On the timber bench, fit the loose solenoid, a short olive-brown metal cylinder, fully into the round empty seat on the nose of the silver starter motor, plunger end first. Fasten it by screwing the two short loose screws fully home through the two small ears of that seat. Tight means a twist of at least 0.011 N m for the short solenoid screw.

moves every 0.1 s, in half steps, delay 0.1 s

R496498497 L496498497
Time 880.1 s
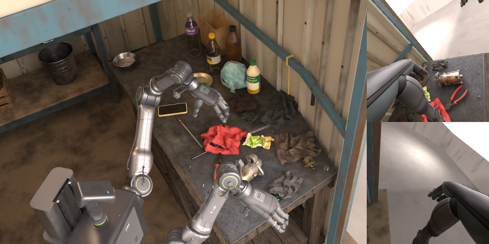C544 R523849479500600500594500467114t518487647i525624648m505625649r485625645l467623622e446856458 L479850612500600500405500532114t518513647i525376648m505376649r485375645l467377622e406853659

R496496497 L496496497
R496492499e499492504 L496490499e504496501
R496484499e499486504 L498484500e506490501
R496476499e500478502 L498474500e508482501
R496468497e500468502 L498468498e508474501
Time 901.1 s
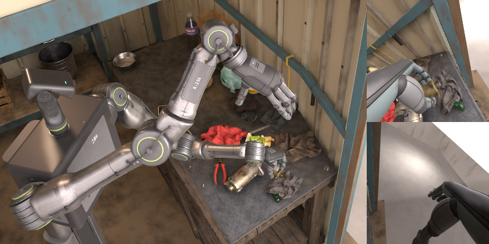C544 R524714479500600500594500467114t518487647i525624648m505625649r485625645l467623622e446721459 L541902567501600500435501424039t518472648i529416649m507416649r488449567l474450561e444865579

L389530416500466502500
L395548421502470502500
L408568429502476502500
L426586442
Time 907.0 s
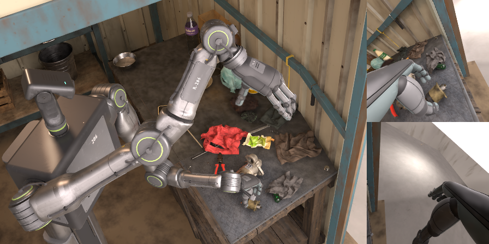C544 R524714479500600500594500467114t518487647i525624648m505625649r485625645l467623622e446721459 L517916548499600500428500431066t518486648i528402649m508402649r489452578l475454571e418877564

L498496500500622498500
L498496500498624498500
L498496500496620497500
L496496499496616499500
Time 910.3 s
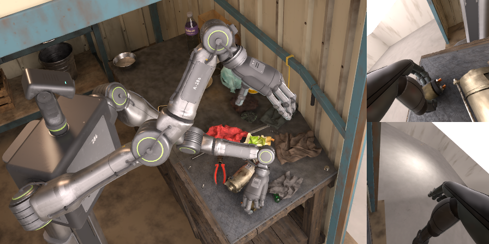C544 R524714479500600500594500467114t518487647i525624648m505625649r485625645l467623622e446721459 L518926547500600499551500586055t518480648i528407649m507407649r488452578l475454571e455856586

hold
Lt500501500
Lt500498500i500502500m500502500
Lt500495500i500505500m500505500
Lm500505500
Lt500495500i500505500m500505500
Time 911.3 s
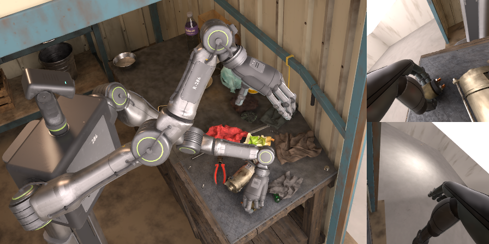C544 R524714479500600500594500467114t518487647i525624648m505625649r485625645l467623622e446721459 L518926547500600499551500586044t518478648i528416649m507416649r488452578l474454571e455856586

Li500501500m500505500
Lt500495499i500503499m500502499
Lt501483497i499508498m500506497r500500498l501500498
Lt502472494i499513497m499511496r500500496l501500497
Lt502470493i498515496m499513495
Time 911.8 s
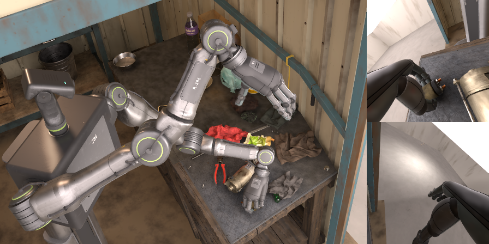C544 R524714479500600500594500467114t518487647i525624648m505625649r485625645l467623622e446721459 L518927547500600499551500586040t518476648i528418649m508419649r488452577l475454570e455856586

Lt502470493i498517496m499515495r500500496l501499497
Li498517495r500500497l501499497
Lr500500497l501499497
Lr500499497l500500497
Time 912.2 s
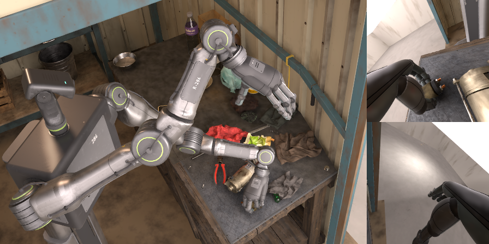C544 R524714479500600500594500467114t518487647i525624648m505625649r485625645l467623622e446721459 L518927547500600499551500586039t518475648i528418649m507419649r489452573l475453566e455856586

hold
Lt502470492r500499497l500500497
hold
Lr499499497l500499498
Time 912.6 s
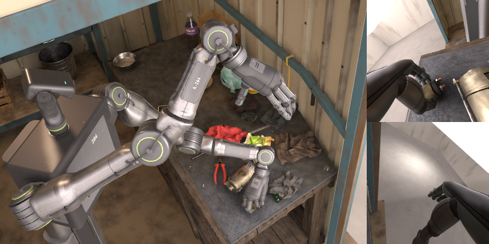C544 R524714479500600500594500467114t518487647i525624648m505625649r485625645l467623622e446721459 L518927547500600499551500586039t518476648i528419649m507419649r489451569l475453563e455856586

hold
hold
L500496500r500498499l500499499
hold
hold
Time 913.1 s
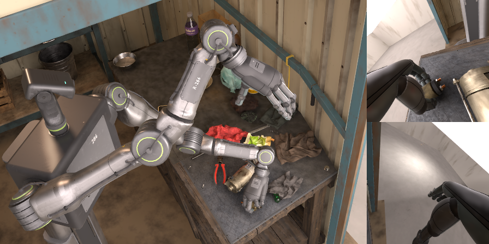C544 R524714479500600500594500467114t518487647i525624648m505625649r485625645l467623622e446721459 L518927547500600499551500586039t518476648i528419649m507419649r488449567l474451560e456856586

hold
L498468498
L498438500500498500500
L495404503500492500500
L490388511500484500500
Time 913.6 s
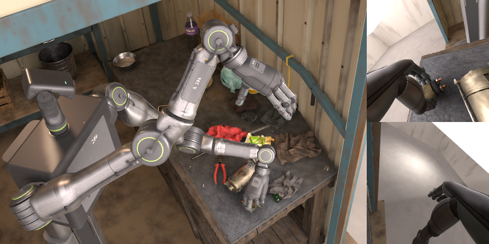C544 R524715479500600500594500467114t518487647i525624648m505625649r485625645l467623622e446721459 L518921547500600499550500586039t518476648i528419649m507419649r488449567l474451560e455856588

L487402520500472498500
L486428526500462498500
L483460532500456500500
L483476534498454500500
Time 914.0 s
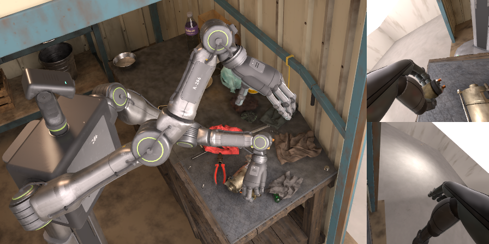C544 R523714479500600500594500467114t518487647i525624648m505625649r485625645l467623622e446721459 L517907551502600500536499593039t517476648i528419649m507419649r488449567l474451560e449857599

L483482534498452498500
L483484534498452498500
L481484533500452498500
L481484533500452498500
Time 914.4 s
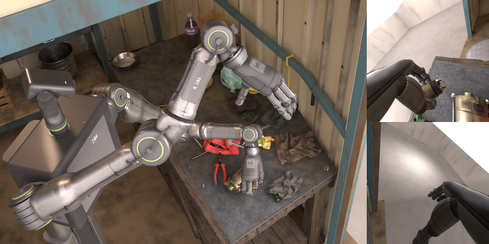C544 R524714479500600500594500467114t518487647i525624648m505625649r485625645l467623622e446721458 L514905556502600500509500600039t517476648i528419649m507419649r488449567l474451560e440858610

L481484533500452498500
L483484534499452496500
L482484536501452496500
L483484534501452496500
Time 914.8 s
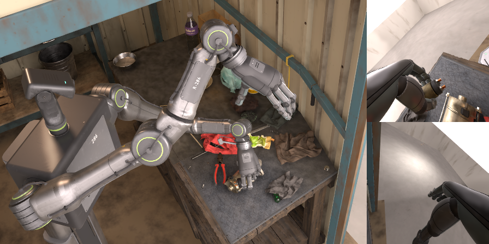C544 R524714479500600500594500467114t518487647i525624648m505625649r485625645l467623622e446721458 L512903562503600501481500598039t517476648i528419649m507419649r488449567l474451560e431858620

L483484534500452498500
L483486534498452498500
L483486534500452498500
L482486536500452498500
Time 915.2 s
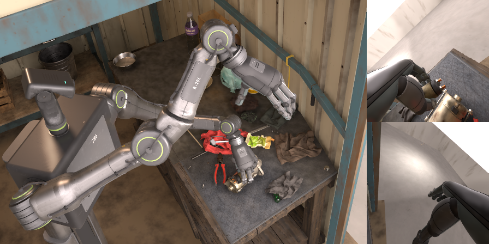C544 R524714479500600500594500467114t518487647i525624648m505625649r485625645l467623622e446721458 L509901568504600502455500589039t517476648i528419649m507419649r488449567l474451560e422857628

L482486536500452498500
L486488540501454496500
L498498552501464496500
L509512560500478498500
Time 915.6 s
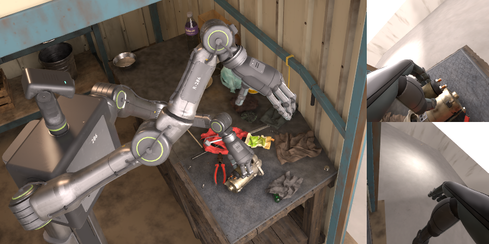C544 R524714479500600500594500467114t518487647i525624648m505625649r485625645l467623622e446721458 L507899575504600503433500574039t517476648i528419649m507419649r488449567l474451560e415856633

L514526553
L515532537
L509524518
hold
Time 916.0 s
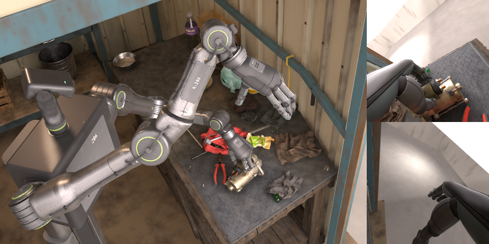C544 R524714479500600500594500467114t518487647i525624648m505625649r485625645l467623622e446721458 L510904583504600503428501569039t517476648i528419649m507419649r488449567l474451560e414854636

hold
hold
hold
L496496499
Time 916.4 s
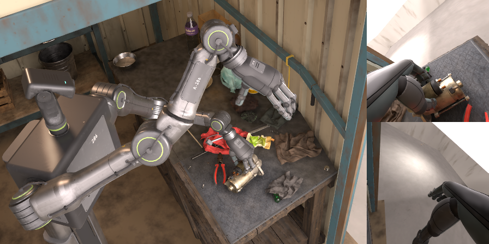C544 R524714479500600500594500467114t518487647i525624648m505625649r485625645l467623622e446721458 L510905583504600503428501569039t517476648i528419649m507419649r488449567l474451560e414854636

hold
hold
hold
L496496497
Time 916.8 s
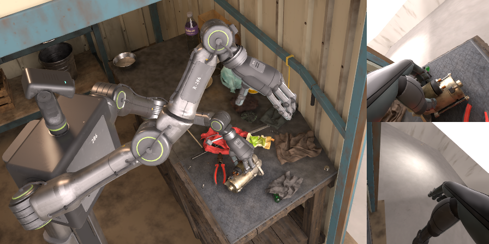C544 R524714479500600500594500467114t518487647i525624648m505625649r485625645l467623622e446721458 L510905583504600503428501569039t517476648i528419649m507419649r488449567l474451560e414854636

hold
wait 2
L505498507502498500500
L512500514
L519500519
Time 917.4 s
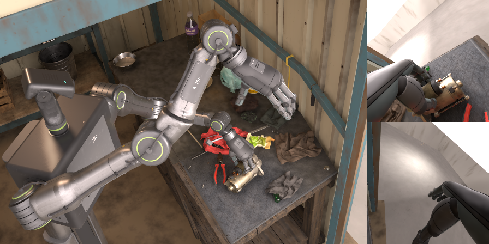C544 R524714479500600500594500467114t518487647i525624648m505625649r485625645l467623622e446721458 L511906584504600504428500569039t517476648i528419649m507419649r488449567l474451560e414854636

L519502519502500500500
L516500515
L510502512t504469492i498516496m500514495
L507500507
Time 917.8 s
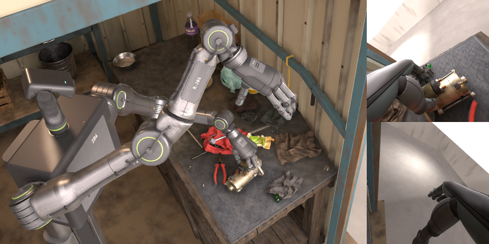C544 R524714479500600500594500467114t518487647i525624648m505625649r485625645l467623622e446721458 L514907587504600505428500569039t518476648i528419649m507419649r488449567l474451560e417853636

L501500504
L500498502
hold
hold
hold
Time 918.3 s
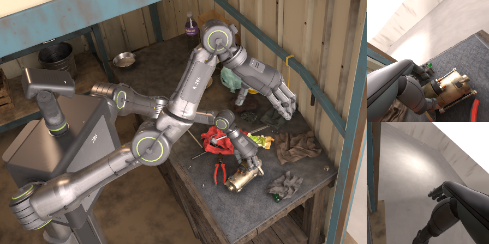C544 R524714479500600500594500467114t518487647i525624648m505625649r485625645l467623622e446721458 L515908588504600505428500569039t518476648i528419649m508419649r488449567l474451560e417853636

L498496498
L499498496
hold
hold
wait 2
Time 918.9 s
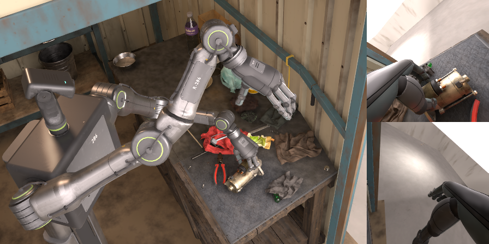C544 R524714479500600500594500467114t518487647i525624648m505625649r485625645l467623622e446721458 L515908588504600505428500569039t518476648i528419649m508419649r488449567l474451560e417854635

hold
hold
L498494498
hold
hold
Lt502469491
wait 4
L496496499
hold
hold
hold
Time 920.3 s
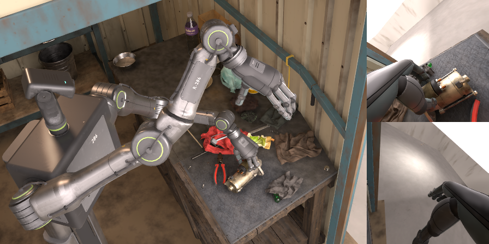C544 R524714479500600500594500467114t518487647i525624648m505625649r485625645l467623622e446721458 L515908588504600505428500569039t518475648i528418650m508419649r488449567l474451560e417854635

L498496498
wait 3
L496496499
L496500499t502477495i499512497m500511497
Lt500492499i500504499m500504499
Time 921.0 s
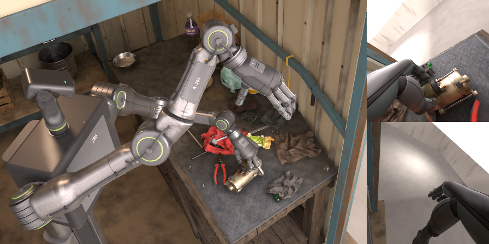C544 R524714479500600500594500467114t518487647i525624648m505625649r485625645l467623622e446721458 L515908588504600505428500569039t518475648i528418650m508419649r488449567l474451560e417854635

Lt500501500i500499500m500500499
Lm500499500
Li500499500
Lt501500500i500499500m500499500
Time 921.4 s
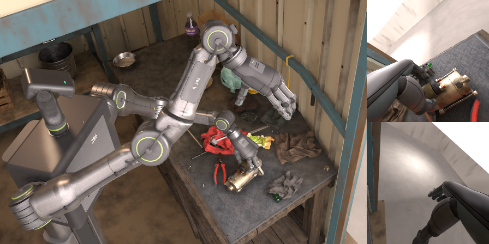C544 R524714479500600500594500467114t518487647i525624648m505625649r485625645l467623622e446721458 L515908588504600505428500569043t518478648i528416650m508417650r488449567l474451560e417854635

Lt500503500i500497500m500497500
Lt500506500i500492500m500492500r500501502l500501502
Lt500508500i500490500m500489500r500501505l500501504
Li500491500m500490500r500501504l501502507
Lt500502500r500502507l501501505
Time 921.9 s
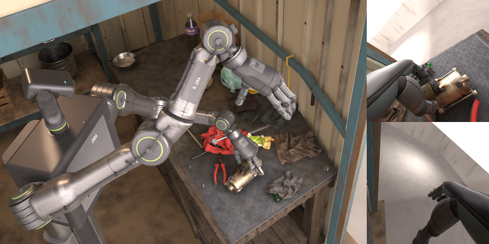C544 R524714479500600500594500467114t518487647i525624648m505625649r485625645l467623622e446721458 L515909588504600505428499569061t518485648i528406650m508406649r488450571l474452564e417854635

Lm500498500r500500505l500500502
Lt500499500l500500502
L498496498r500500502l500500502
L498492498r500501503
L498486498l501500502
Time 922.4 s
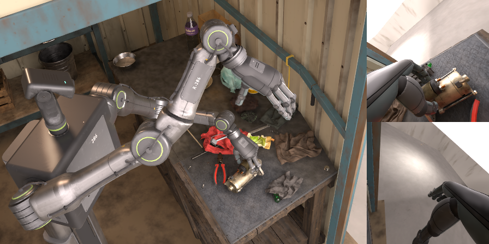C544 R524714479500600500594500467114t518487647i525624648m505625649r485625645l467623622e446721458 L515909588504600505428499569063t518485648i528404650m508404649r488451576l474453569e417854635

L498476500
L496460499
L496446499l500501501
L496438499
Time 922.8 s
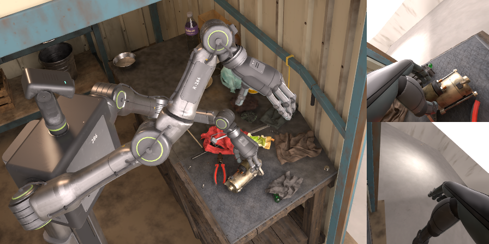C544 R524714479500600500594500467114t518487647i525624648m505625649r485625645l467623622e446721458 L515904588504600505428500569063t518484648i528404650m508404649r488452578l475453570e418851638

L496438499
L498448500
L498464498
L498480498
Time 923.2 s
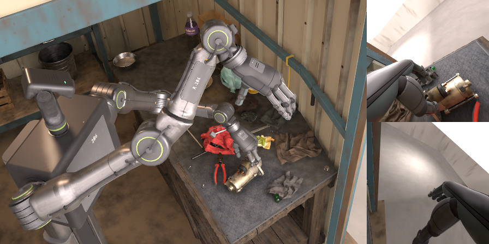C544 R524714479500600500594500467114t518487647i525624648m505625649r485625645l467623622e446721458 L515895588504600505427500569063t518484648i528404650m508404649r488452578l474454571e420847642

hold
hold
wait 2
Lt500503501i499496501m499506498
Lt500511501i496486501m498525485
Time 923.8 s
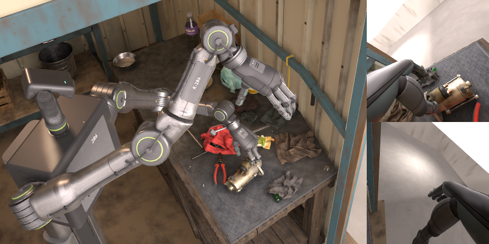C544 R524714479500600500594500467114t518487647i525624648m505625649r485625645l467623622e446721458 L515894588504600505428500569063t518485648i528404650m508404649r488452578l474454571e420846642

Lt500521500i494478499m498540463
Lt500523499i493479498m500535452
Lt500518498i493486497m501518461
Li496494498
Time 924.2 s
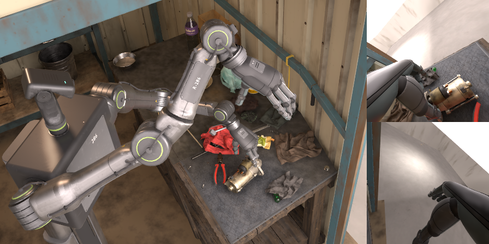C544 R524714479500600500594500467114t518487647i525624648m505625649r485625645l467623622e446721458 L515894588504600505428500569078t517508648i521379649m506447605r488452578l474454571e420846642

Lm501502492
Lm500500494
hold
Lm500499497
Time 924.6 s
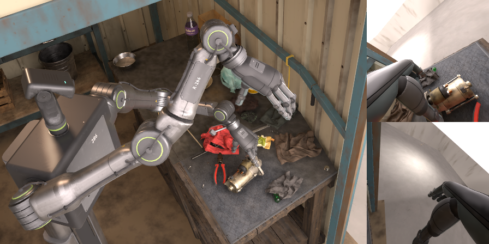C544 R524714479500600500594500467114t518487647i525624648m505625649r485625645l467623622e446721458 L515894588504600505428500569080t518513647i518380649m507449590r488452578l474454571e420846642

hold
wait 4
L474498496498490502500t500492501i499502500
L447500490495480503500t500488501i499506500
L415502485491470505500t500487501i500508500
